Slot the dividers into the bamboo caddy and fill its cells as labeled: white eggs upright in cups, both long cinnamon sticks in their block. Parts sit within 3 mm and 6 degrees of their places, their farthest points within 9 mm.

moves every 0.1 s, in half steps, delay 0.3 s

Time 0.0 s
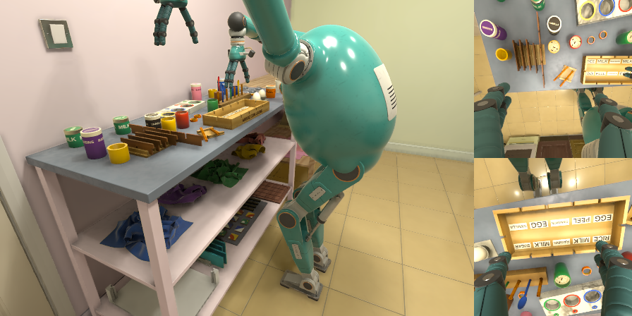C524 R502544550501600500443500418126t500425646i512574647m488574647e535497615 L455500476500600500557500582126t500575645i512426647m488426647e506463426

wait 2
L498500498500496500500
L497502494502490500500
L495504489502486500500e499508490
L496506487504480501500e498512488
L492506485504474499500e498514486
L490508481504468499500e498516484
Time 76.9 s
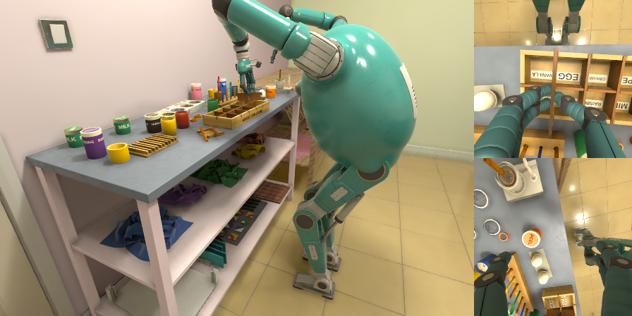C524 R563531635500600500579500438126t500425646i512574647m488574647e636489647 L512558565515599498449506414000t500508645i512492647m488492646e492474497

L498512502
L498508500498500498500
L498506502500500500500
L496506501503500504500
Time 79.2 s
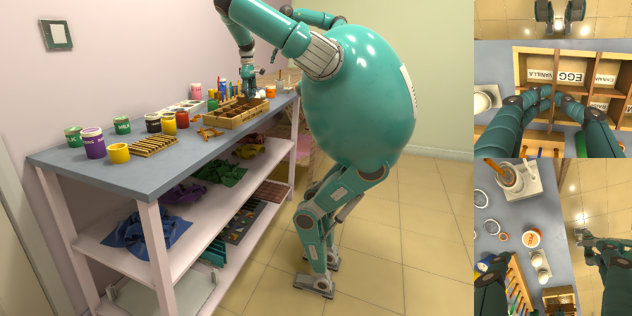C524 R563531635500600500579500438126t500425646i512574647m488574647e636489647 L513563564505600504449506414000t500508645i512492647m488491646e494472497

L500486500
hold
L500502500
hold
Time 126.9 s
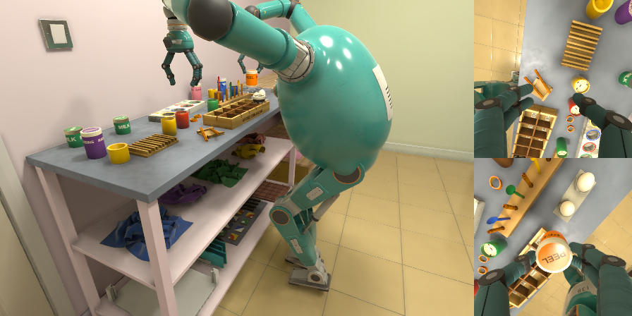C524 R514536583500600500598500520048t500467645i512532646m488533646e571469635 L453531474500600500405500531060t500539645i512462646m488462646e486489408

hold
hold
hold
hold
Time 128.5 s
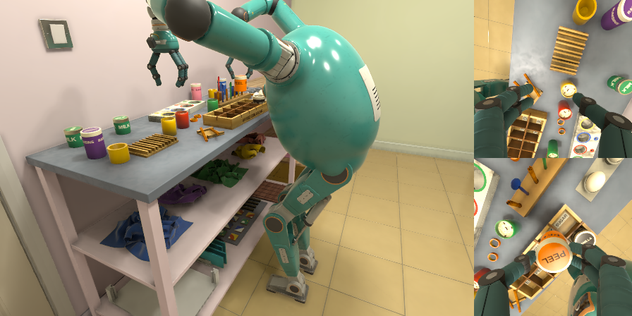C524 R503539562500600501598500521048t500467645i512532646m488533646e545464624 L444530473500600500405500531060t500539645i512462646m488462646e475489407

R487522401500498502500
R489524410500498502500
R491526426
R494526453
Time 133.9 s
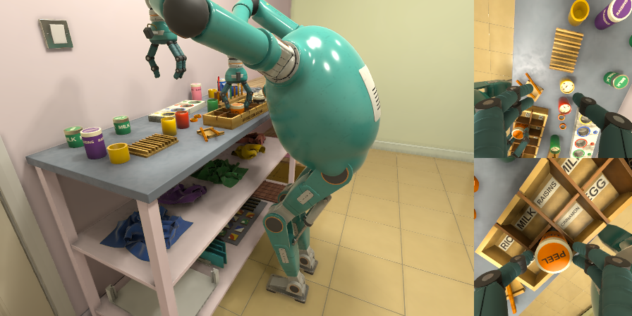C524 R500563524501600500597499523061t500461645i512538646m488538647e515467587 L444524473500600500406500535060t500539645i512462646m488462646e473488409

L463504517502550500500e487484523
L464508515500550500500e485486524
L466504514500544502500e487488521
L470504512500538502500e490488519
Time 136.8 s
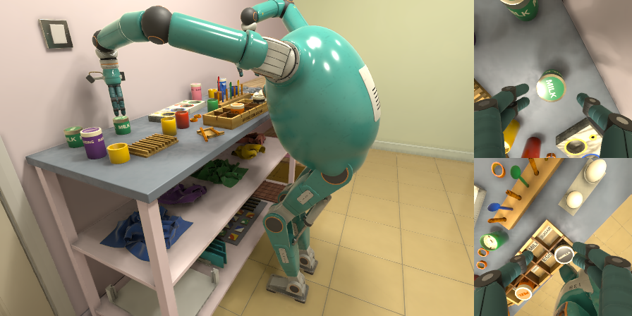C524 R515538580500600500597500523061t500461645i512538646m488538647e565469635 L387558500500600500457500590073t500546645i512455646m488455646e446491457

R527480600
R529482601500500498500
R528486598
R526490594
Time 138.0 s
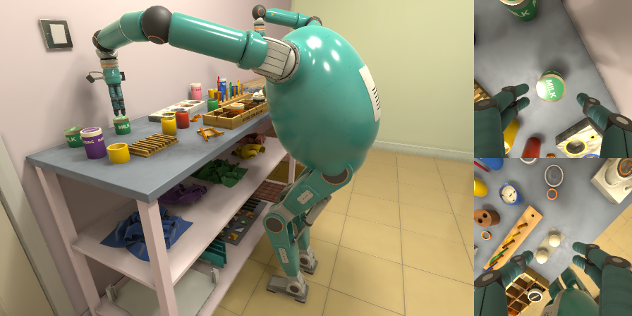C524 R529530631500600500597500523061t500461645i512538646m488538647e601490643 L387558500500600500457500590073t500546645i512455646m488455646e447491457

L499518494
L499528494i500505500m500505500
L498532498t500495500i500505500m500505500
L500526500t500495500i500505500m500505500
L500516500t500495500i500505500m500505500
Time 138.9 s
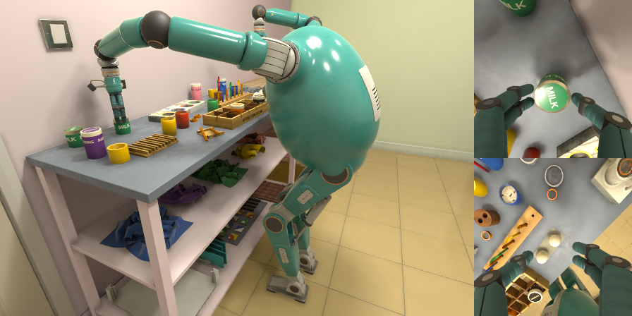C524 R529530631500600500597500523061t500461645i512538646m488538647e601490643 L387565499500600500457500590057t500537645i512463646m488463646e446494456

Lt500497500i500502500m500502500
Lt500490498i500506499m500507499
L500498500t500483497i500510498m500512498
L502482500500502500500t500483496i500512498m500513498
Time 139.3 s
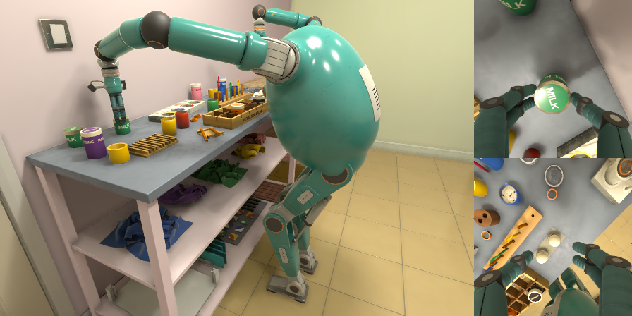C524 R529530631500600500597500523061t500461645i512538646m488538647e601490643 L387566499500600500457500590051t500535645i512468647m488466647e446494456

L508464503500504500500t500483496i500514497m500514497
L523450509500508500500m500515497
L543446514500510500500
L566450523500514500500
L585458531500518500500
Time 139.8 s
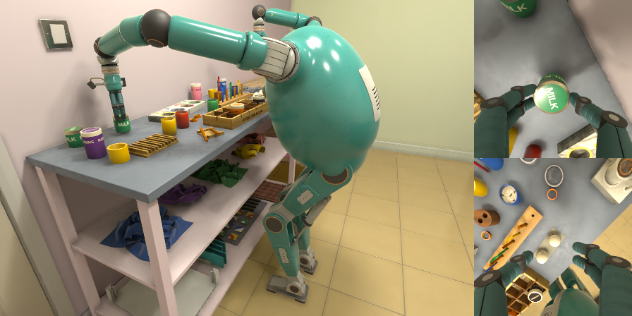C524 R529530631500600500597500523061t500461645i512538646m488538647e601490643 L387562500500600500458500591048t500532645i512468647m488467647e446492455

L596466535500520500500e522462473
L598474535500520498500
L600480535500522498500
L600482535500522498500
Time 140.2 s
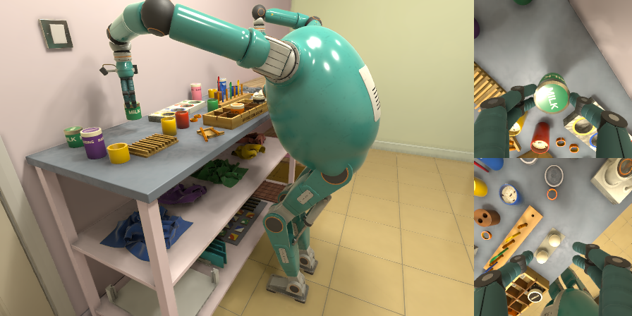C524 R529530631500600500597500523061t500461645i512538646m488538647e601490643 L401552504499600500469500595048t500532645i512468647m488467647e450485449

L600482537500522498500
L602486537498522498500
L602488537500524498500e508476515
L602488537500524498500
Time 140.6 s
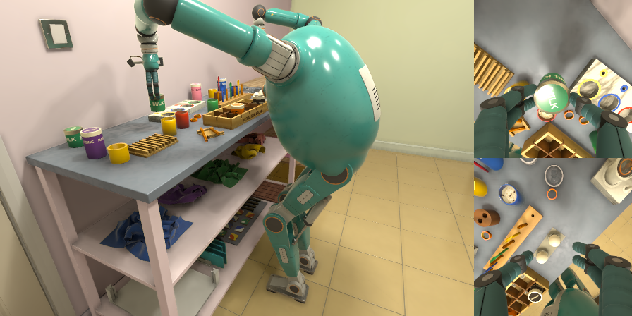C524 R529530631500600500597500523061t500461645i512538646m488538647e601489643 L423547512499600500485500599048t500532645i512468647m488467647e454479445

L602486537500522500500
L602488537500522500500
L602492537500522498500
L602496537500520498500e508474549
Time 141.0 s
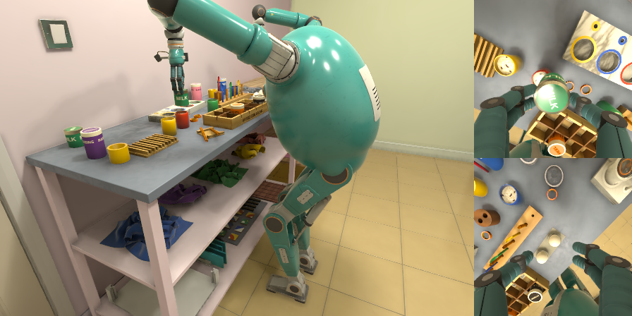C524 R529530631500600500597500523061t500461645i512538646m488538647e601489643 L443544519499600500500500600048t500532645i512468647m488467647e455474448

L598502535500520498500e511472556
L595512532500518498500
L569526525500514498500
L542536516500510498500
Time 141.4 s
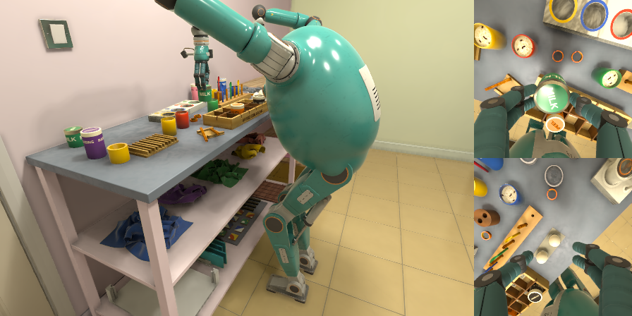C524 R529531631500600500597500523061t500461645i512538646m488538647e601489643 L468542528499600500519501598048t500532645i512468647m488467647e457469457

L519540507
L506536501
L500522500
hold
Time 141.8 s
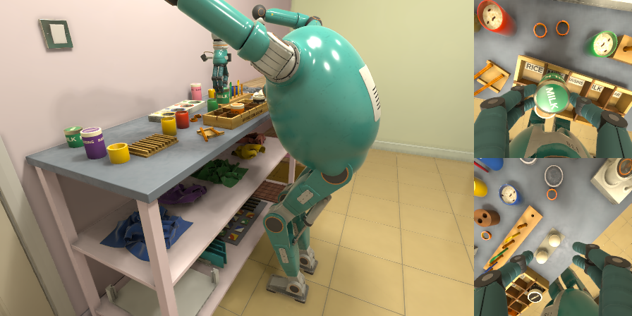C524 R529530631500600500597500523061t500461645i512538646m488538647e601489643 L484548534500600499530501596048t500532645i512468647m488467647e457467469

hold
hold
hold
hold
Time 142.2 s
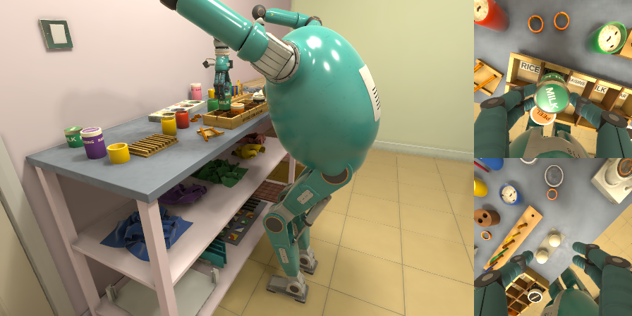C524 R529530631500600500597500523061t500461645i512538646m488538647e601489643 L485553534500600500530500595048t500532645i512468647m488467647e456469471

hold
L498502500
L498506500
L500518500
L500530500e498506514
L500538500
L500538500
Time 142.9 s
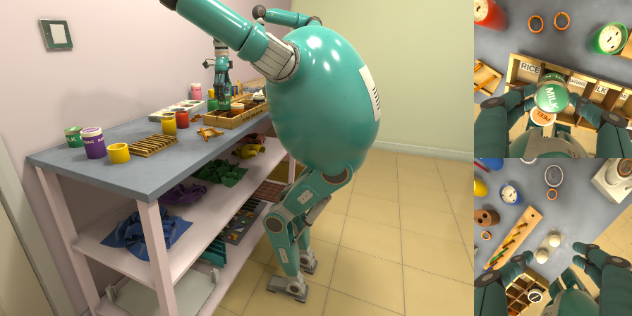C524 R529530631500600500597500523061t500461645i512538646m488538647e601489643 L485553534500600500530500595048t500532645i512468647m488467647e456469471

L500530500
L500518500
L500508500
hold
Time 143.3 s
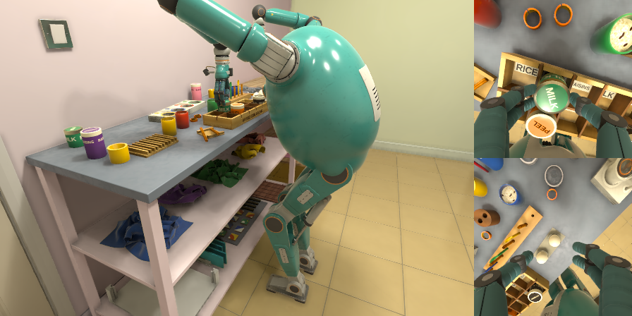C524 R529530631500600500597500523061t500461645i512538646m488538647e601489643 L485561534500600500530500595048t500532645i512468647m488467647e455472474

hold
R500500502 Lt500487497i500510498m500511498
Lt500496499i500503499m500504499
Lt500501500i500499500m500499500
Lt500502500i500498500m500498500
Lt500503500i500497500m500497500
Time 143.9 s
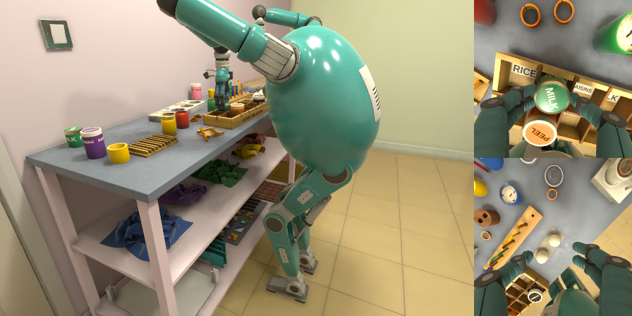C524 R529530631500600500597500523061t500461645i512538646m488538647e601489643 L485564534500600500530500595048t500532645i512468646m488467647e454473475

Lt500504500i500496500m500496500
Lt500505500i500496500m500496500
Lm500498500
hold
hold
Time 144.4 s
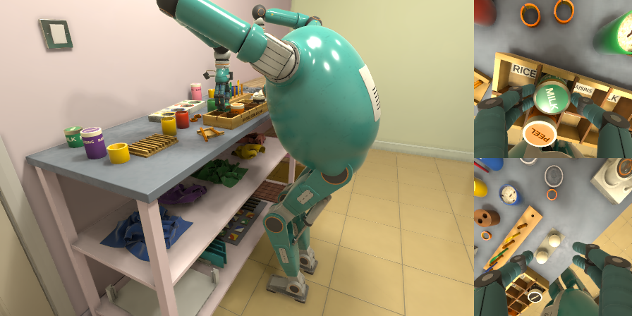C524 R529530632500600500597500523061t500461645i512538646m488538647e601489643 L485564534500600500530500595055t500536645i512465646m488463646e454473475

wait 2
L500484500t500507500i500493500m500493500
L494466497
L474462486502496502500
L451468474501494504500t500502500m500498500
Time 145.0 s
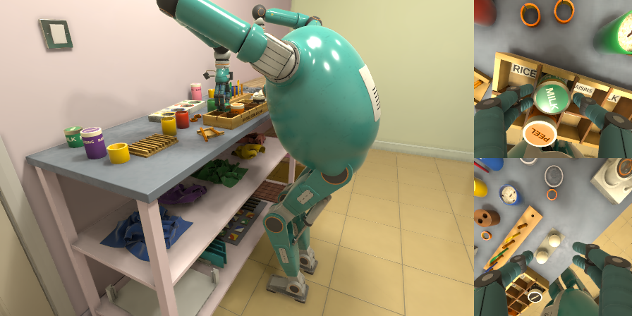C524 R529530632500600500597500523061t500461645i512538646m488538647e601489643 L485564534500600500530500595061t500540645i512462646m488461646e454473475

L426476460501492506500e503500430
L411482454501488506500e502508422
L405488451501488506500e502516422
L404494449501488508500e505516430
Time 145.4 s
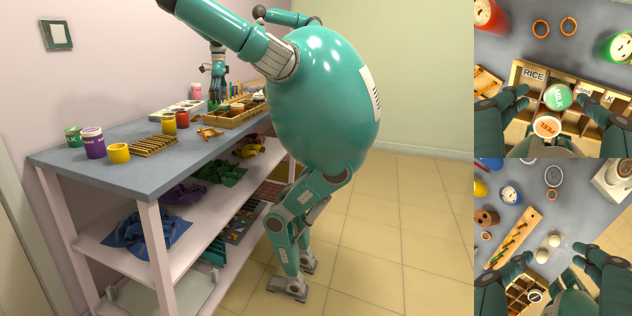C524 R529530632500600500597500523061t500461645i512538646m488538647e601489643 L479557531498600501527500596073t500546645i512456646m488455646e455471466

L406496449501486508500
L405498451501486508500
L404500449499486510500
L404500449499486510500
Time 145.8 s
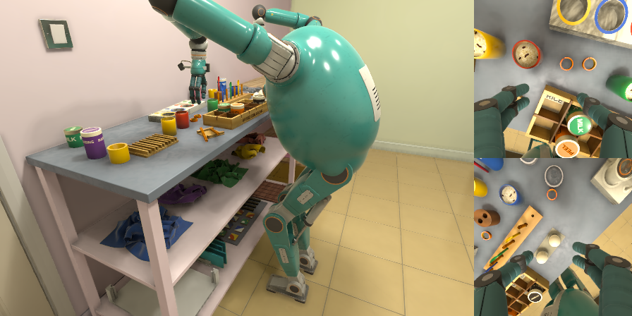C524 R529530632500600500597500523061t500461645i512538646m488538647e601489643 L458554521494600501519500598074t500546645i512455646m488455647e455474449

L406500449501486510500
L405500451501484510500e508510473
L405500451499484510500e507506481
R500500500 L403500451499486510500e502510488
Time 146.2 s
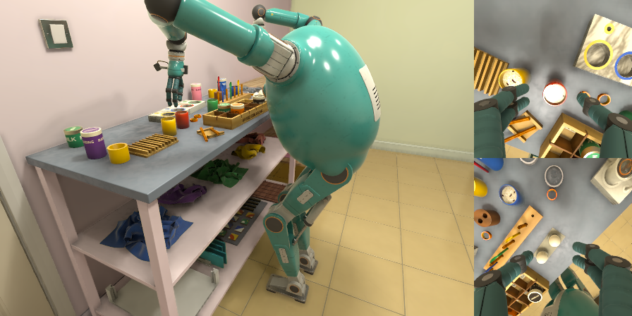C524 R529530632500600500597500523061t500461645i512538646m488538647e601489643 L437554509488599501508500600074t500546645i512455646m488455647e456479438

L405502451499486508500
L405502451499486510500
L405502451499486510500
L405500451499486510500
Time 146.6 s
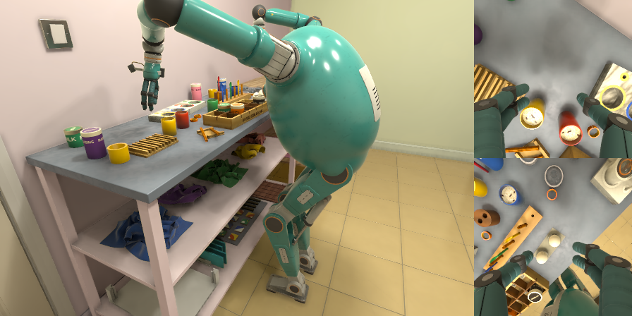C524 R529530632500600500597500523061t500461645i512538646m488538647e601489643 L416554499481598499496500600074t500546645i512455646m488455647e457482433

L405502451499486510500
L403502451499486510500e485508524
L405504451499486508500
L405506453499488508500
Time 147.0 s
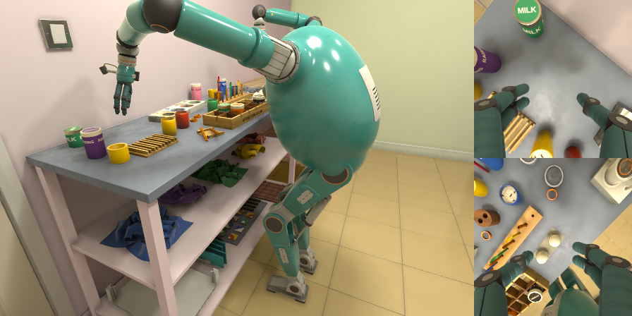C524 R529530631500600500597500523061t500461645i512538646m488538647e601489643 L395554488475597496485501599074t500546645i512455646m488455647e456485433

L409508454499490508500
L417510459499490508500
L439514470497492506500
L462514481498496504500
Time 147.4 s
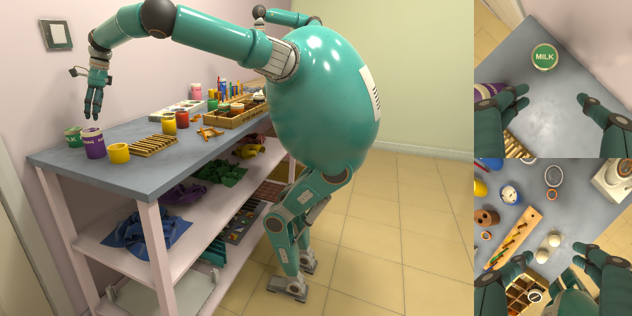C524 R529530631500600500597500523061t500461645i512538646m488538647e601489643 L373555477471595492475500597074t500546645i512455646m488455647e451488440

L481508490
L494502497500498502500
hold
hold
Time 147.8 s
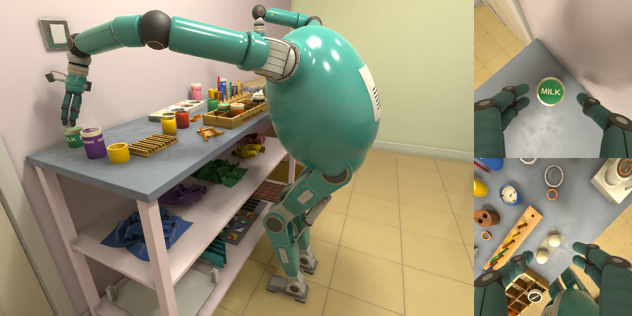C524 R529530631500600500597500523061t500461645i512538646m488538647e601489643 L359558470468594490470500595074t500546645i512455646m488455647e447495448

hold
hold
L502510500t500495500i500505500m500505500
L504520499
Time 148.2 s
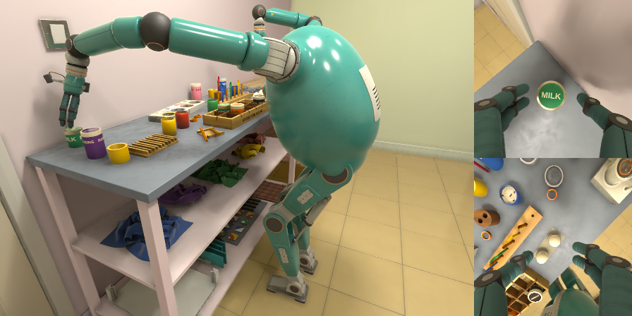C524 R529530631500600500597500523061t500461645i512538646m488538647e601489643 L359558469467594489469500595074t500546645i512455646m488455647e447495449

L504530499t500495500i500505500m500505500
L502534500t500495500i500505500m500505500
L500530500t500495500i500505500m500505500
L500520500t500495500i500505500m500505500
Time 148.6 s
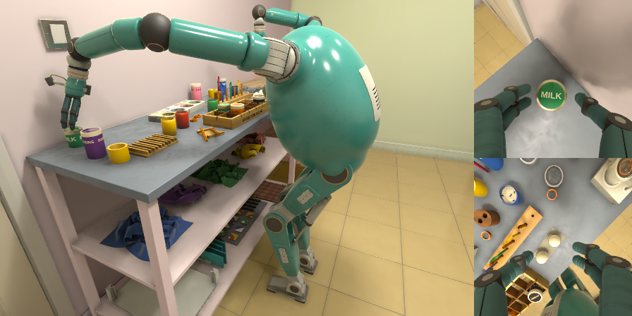C524 R529530631500600500597500523061t500461645i512538646m488538647e601489643 L359560469467594489469500595067t500543645i512458646m488458647e447496448

L500510500t500495500i500505500m500505500
Lt500495500i500505500m500505500
Lt500495500i500505500m500505500
Lt500499500i500501500m500501500
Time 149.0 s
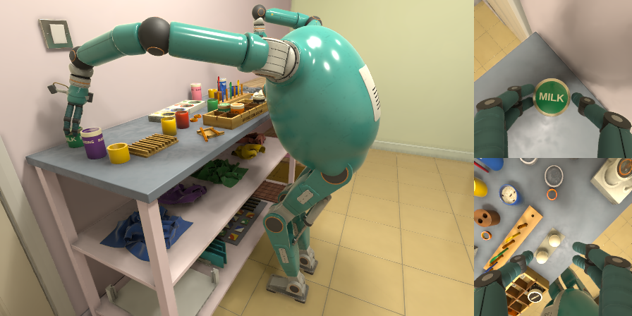C524 R529530631500600500597500523061t500461645i512538646m488538647e601489643 L359566469467594489469500595055t500537645i512464646m488464647e446498448

Lt500493498i500504499m500505499
Lt500487497i500509498m500510498
L500496500t500483496i500513498m500513498
L502482500i500512498
L509464505t500483496i500513498m500514498
L532452520m500514497
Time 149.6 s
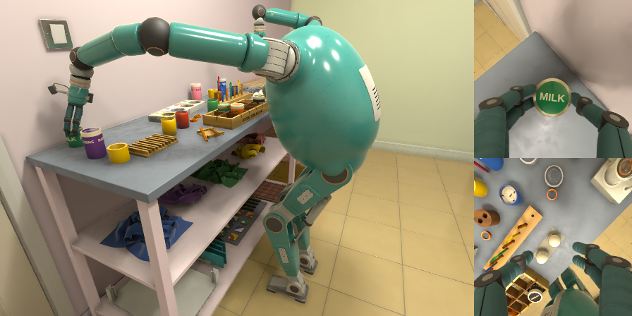C524 R529530631500600500597500523061t500461645i512538646m488538647e601489643 L359567469467594489469500595050t500534645i512467646m488467646e446498448

L556448535e524450471
L572454548e526450471
L584464553e524458473
L588472556
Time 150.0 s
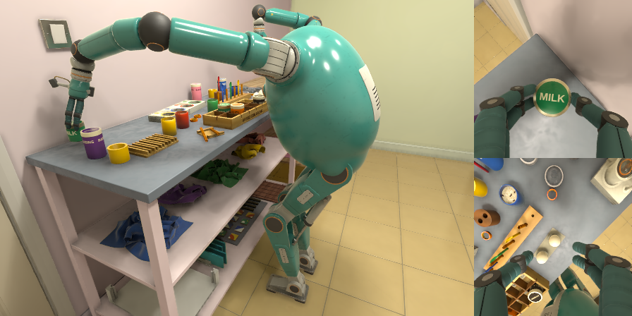C524 R529530631500600500597500523061t500461645i512538646m488538647e601489643 L361562470467594489469500595048t500533645i512467646m488467647e448494446

L587478558502498498500
L589482558
L589482558
L589486558e509476509
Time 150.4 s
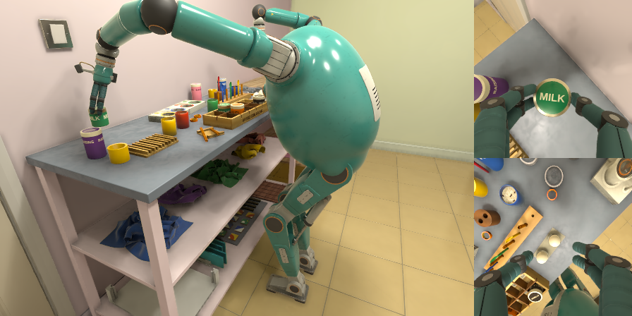C524 R529530631500600500597500523061t500461645i512538646m488538647e601489643 L380552482467594489469500595048t500533645i512468647m488467647e453484439

L589486560500498500500
L589486560
L589488560
L591492558
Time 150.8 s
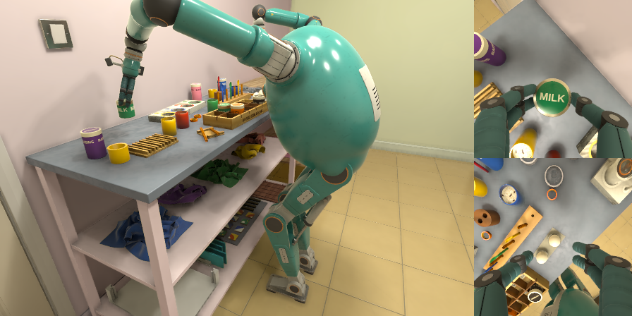C524 R529530631500600500597500523061t500461645i512538646m488538647e601489643 L400548495467594490469500595048t500533645i512468647m488467647e456480438

L591488558500498498500e503470543
L589488558e504468551
L589490560e505470555
L589492558e506472559
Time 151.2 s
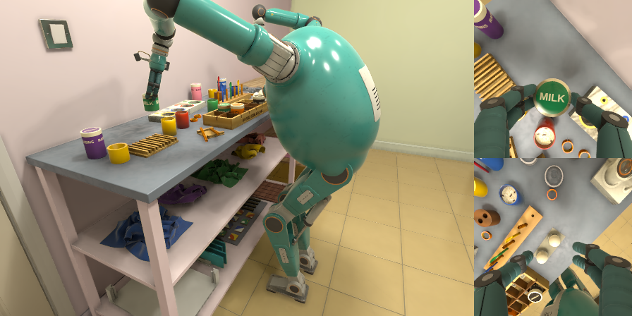C524 R529530631500600500597500523061t500461645i512538646m488538647e601490643 L420546508467594489468500595048t500533645i512468647m488467647e456475444

L589488558500498498500e508472564
L589488560e511472568
L589490560e517474573
L591492558e523476576
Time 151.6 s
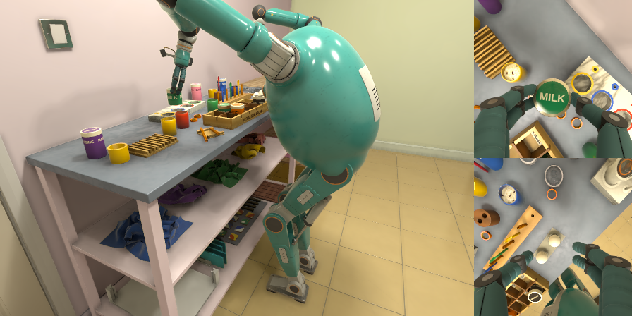C524 R529530631500600500597500523061t500461645i512538646m488538647e601490643 L440544521467594489467500594048t500533645i512468647m488467647e457468456

L589492558e518488577
L589494558e514500578
L589496560502498498500
L591500560
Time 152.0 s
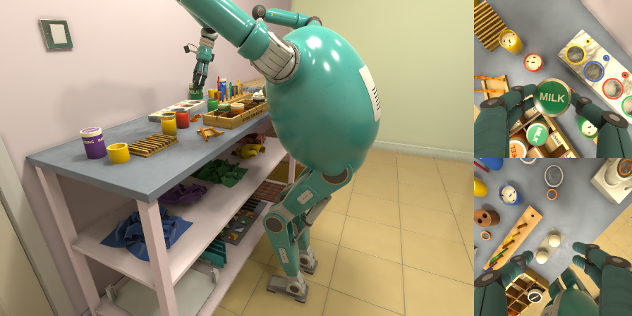C524 R529530631500600500597500523061t500461645i512538646m488538647e601490643 L460542534468594488466500594048t500533645i512468647m488467647e461462473

L591504558
L589512558500500500500
L584518555e535520585
L571528547e527530574
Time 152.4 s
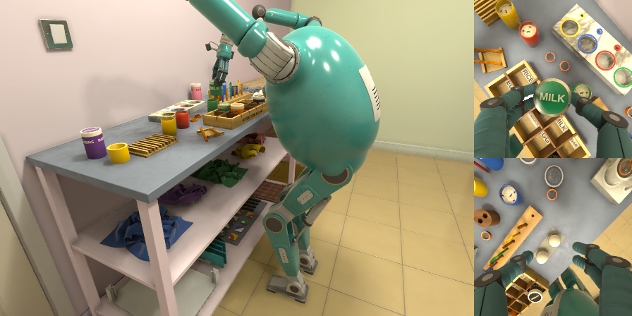C524 R529530631500600500597500523061t500461645i512538646m488538647e601490643 L479541547468594488465500594048t500533645i512468647m488467647e467461491

L554540535
L532540520
L513534508
L504522502
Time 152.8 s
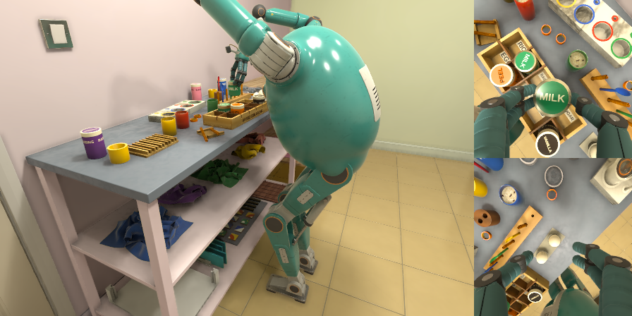C524 R529530632500600500597500523061t500461645i512538646m488538647e601490643 L498545559468594488465500594048t500533645i512468647m488467647e475465510

hold
hold
hold
hold
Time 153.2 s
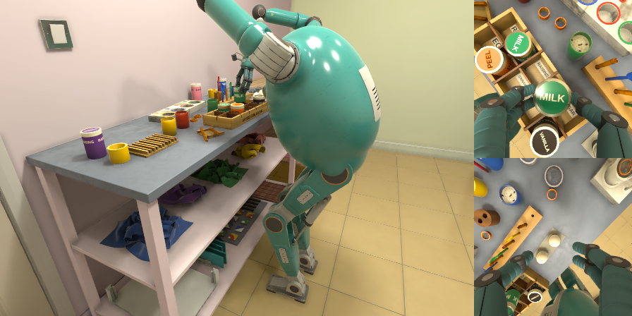C524 R529530631500600500597500523061t500461645i512538646m488538647e601490643 L502553562468594488465500594048t500533645i512468647m488467647e478469516

L500498500500498500500
hold
L500498500500500500500
hold
hold
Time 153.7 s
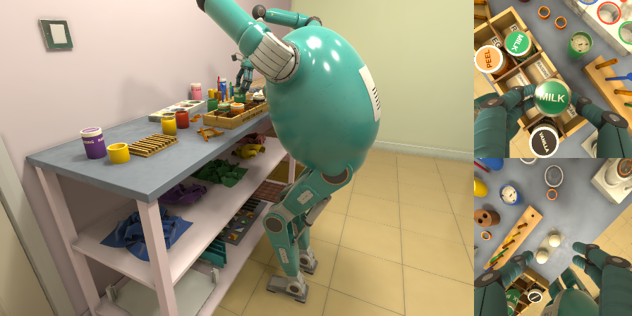C524 R529530631500600500597500523061t500461645i512538646m488538647e601490643 L502553562468594488464500593048t500533645i512468647m488467647e478469516

L500504500500500498500
L500510500499500496500
L500520500
L502530500
L502540500
L500544500
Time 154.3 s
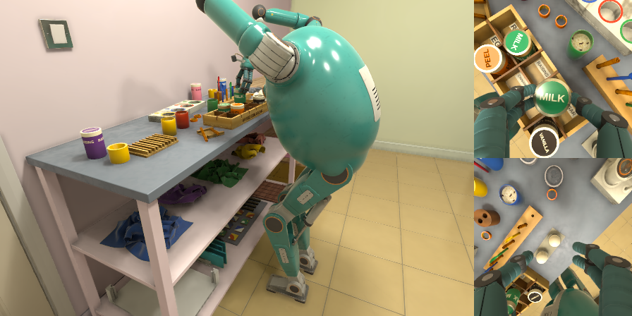C524 R529530631500600500597500523061t500461645i512538646m488538647e601490643 L502554562470595488464501593048t500533645i512468647m488467647e477470516

L500534500
L500518500
L500508500
hold
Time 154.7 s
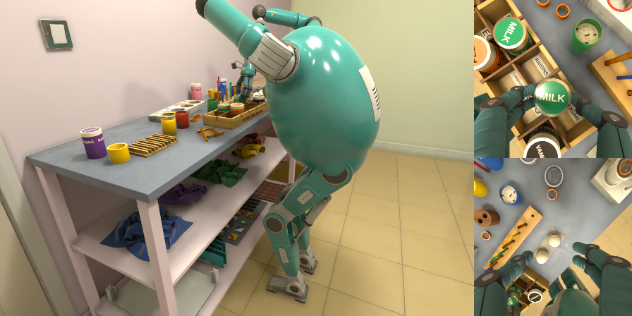C524 R529530631500600500597500523061t500461645i512538646m488538647e601490643 L502562562470595487464501593048t500533645i512468647m488467647e476474519

hold
Lt500487497i500510498m500510498
Lt500496499i500503499m500503499
Lt500501500i500499500m500499500
Lt500502500i500498500m500498500
Lt500503500i500497500m500497500
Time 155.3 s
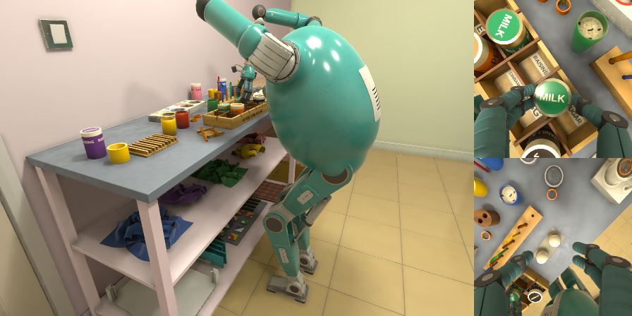C524 R529530631500600500597500523061t500461645i512538646m488538647e601490643 L502564562470595487464501593050t500534645i512467646m488467647e476475520

Lt500504500i500496500m500496500
Lt500504500i500496500m500496500
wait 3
L498482498t500504500i500496500m500496500
L495464495t500507500i500493500m500493500
L480458479502500498500m500494500
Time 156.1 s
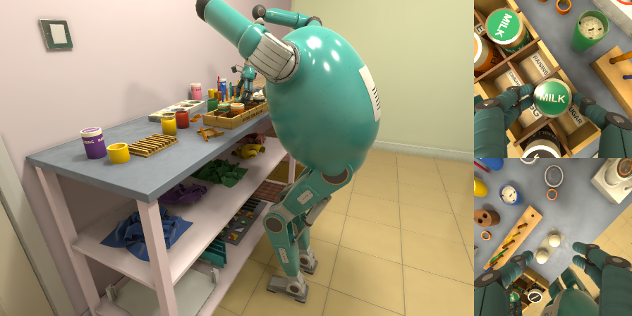C524 R529530631500600500597500523061t500461645i512538646m488538647e601490643 L502565562470595487464501593060t500539645i512462646m488462647e476475520

L461458459
L441464440501498496500
L431474429501498494500e448480403
L425482424501498494500
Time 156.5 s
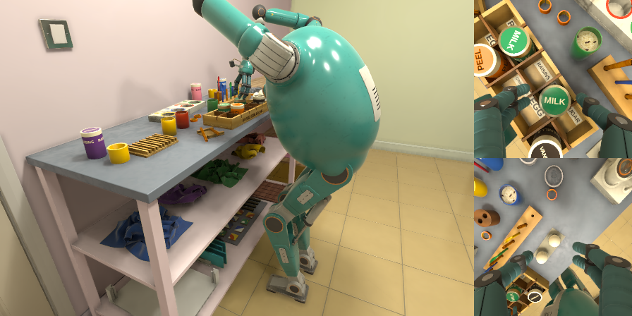C524 R529530632500600500597500523061t500461645i512538646m488538647e601490643 L501558560471595488464501593071t500545645i512457647m488456647e474472515

L425486424503498494500
L425490422501498494500
L425492422501498496500
L425494422501498496500e479514384
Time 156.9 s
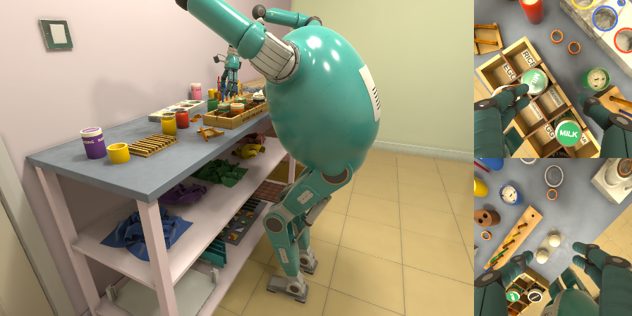C524 R529530631500600500597500523061t500461645i512538646m488538647e601489643 L484552543475596490463501593074t500546645i512455646m488455647e463468494

L425496424503500494500e489518382
L425496424503498494500e497522383
L423496422501498494500
L423496424501498494500
